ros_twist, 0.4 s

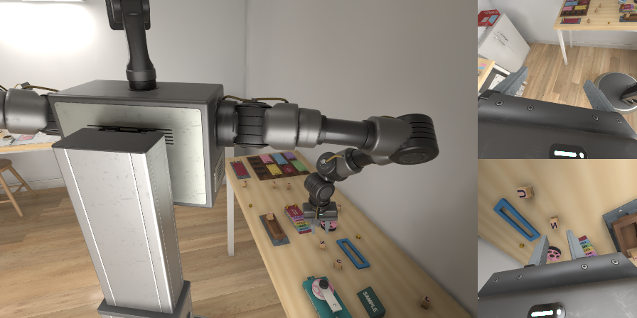R 221 -503 891, 13 -17 -98, 2 99 -17, 36. L 309 497 1218, 60 -52 -61, -80 -47 -39, 110. Base. Camera -548 -306 1561, 88 12 -46, 13 -99 1

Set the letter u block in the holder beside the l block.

right_twist: {linear: {x: -0.147, y: -0.113, z: -0.037}, angular: {x: 0.32, y: -0.28, z: -0.20}}
right_gripper: {position: 0.036}
left_twist: {linear: {x: 0.000, y: 0.000, z: 0.000}, angular: {x: 0.00, y: 0.00, z: 0.00}}
left_gripper: {position: 0.110}
cmd_vel: {linear: {x: 0.000, y: 0.000}, angular: {z: 0.000}}
